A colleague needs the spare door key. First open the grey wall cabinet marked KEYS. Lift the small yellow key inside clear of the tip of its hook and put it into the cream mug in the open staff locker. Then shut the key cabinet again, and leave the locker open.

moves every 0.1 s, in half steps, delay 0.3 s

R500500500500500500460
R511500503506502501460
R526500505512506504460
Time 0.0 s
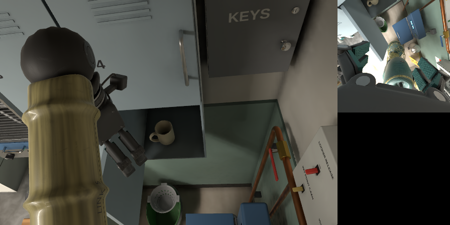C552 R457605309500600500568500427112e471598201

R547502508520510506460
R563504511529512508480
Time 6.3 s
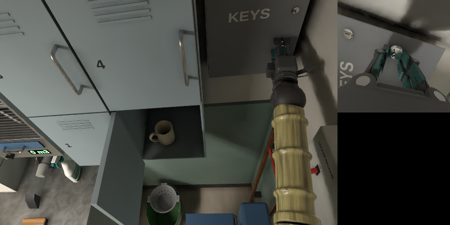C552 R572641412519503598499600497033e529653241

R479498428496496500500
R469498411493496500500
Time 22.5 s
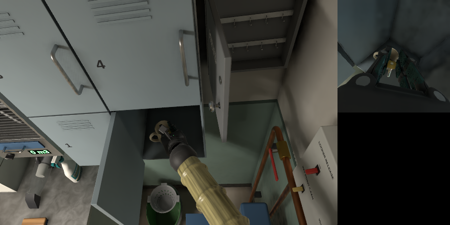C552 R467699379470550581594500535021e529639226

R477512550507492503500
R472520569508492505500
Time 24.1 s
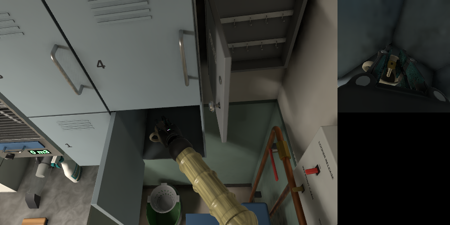C552 R458717399461542582590500543021e528661247

R500500500500500500508
hold
hold
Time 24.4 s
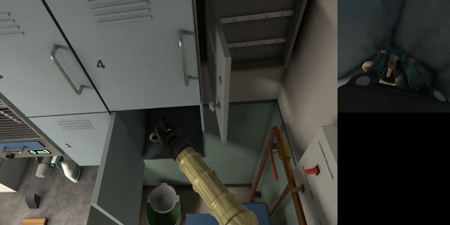C552 R458717400461542582590500543021e528661247

hold
hold
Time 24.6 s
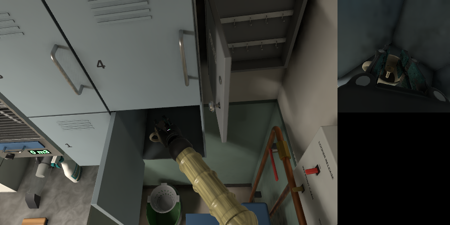C552 R458717400461542582590500543030e528662247

R501494497
R504474491
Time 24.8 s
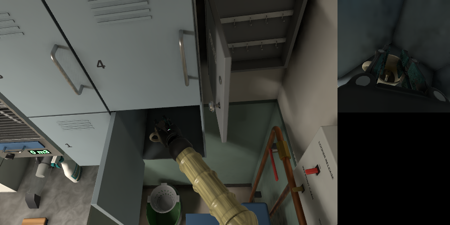C552 R458717400461542582590500543030e528662247

R507454481
R517444463497500499500
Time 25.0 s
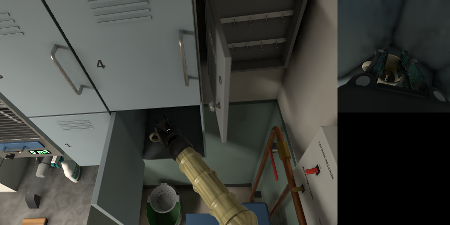C552 R458717400461542582590500543030e528662247

R525444445496500498500
R534448430494500499500e552484435
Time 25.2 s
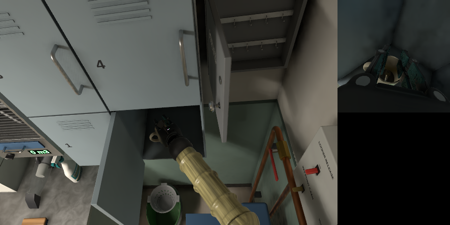C552 R459713398461542582590500543030e529661246

R535450424494498499500
R529462437494498499500
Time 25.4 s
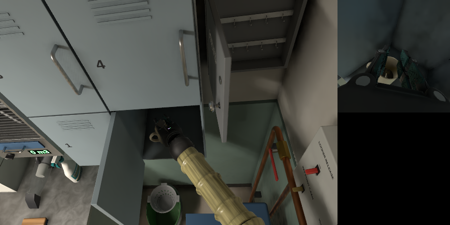C552 R461707394462543582591500542030e532659242

R520474457
R506490480497500499500
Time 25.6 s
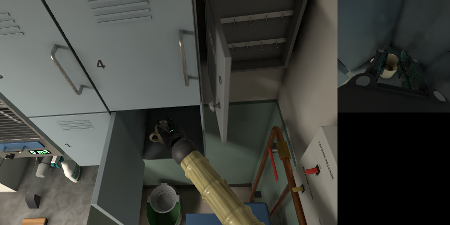C552 R464702386462545581591500542030e536656235

hold
hold
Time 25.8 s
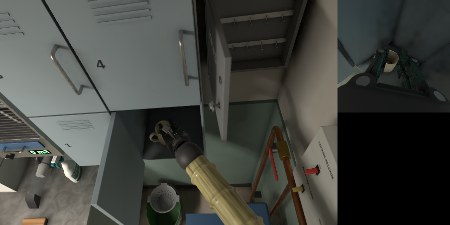C552 R468698379462546580590500543030e541655228

hold
hold
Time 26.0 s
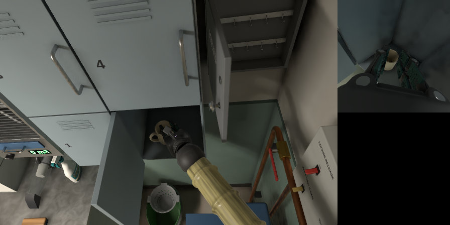C552 R468697378462547580590500543030e543654225

hold
R497498499
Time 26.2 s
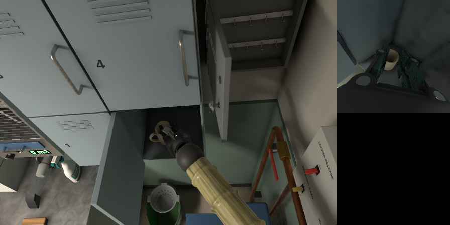C552 R468697378462547580590500543030e543654226

R499498498
hold
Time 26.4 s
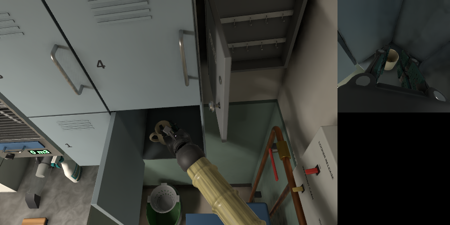C552 R468697378462547580590500543030e543654226

hold
hold
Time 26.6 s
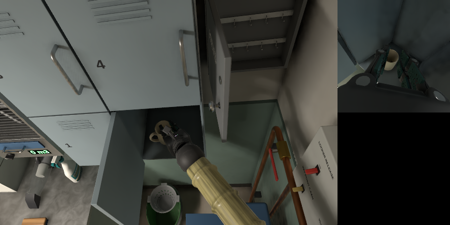C552 R468697378462547580590500543030e543654225

hold
R512488478507504503471
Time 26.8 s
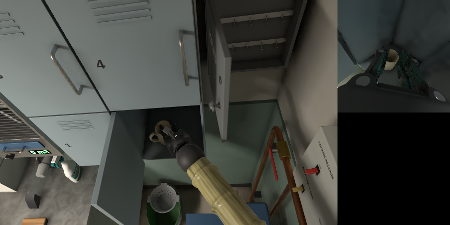C552 R468697378462547580590500543030e543654225

R523478458514508503500e472412440
R516476457514508503500e435382444
R509484469508506502500e405376464
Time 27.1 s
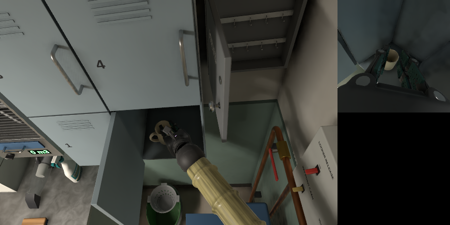C552 R468697378462547580590500543030e543654225

R507494481504504502500e395392475
R509496485503504501500e401412481
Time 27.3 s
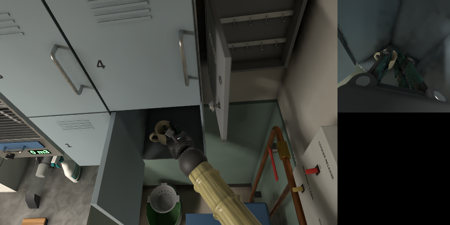C552 R471695374464542583592500540004e540645219

R515492482506504501500e414432482
R517486478506504501500e438452484
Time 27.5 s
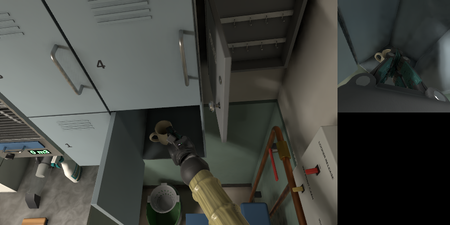C552 R472693370465538585592500538000e530631215

R513488480506504501500e462470484
R509492485506504501500e472478485
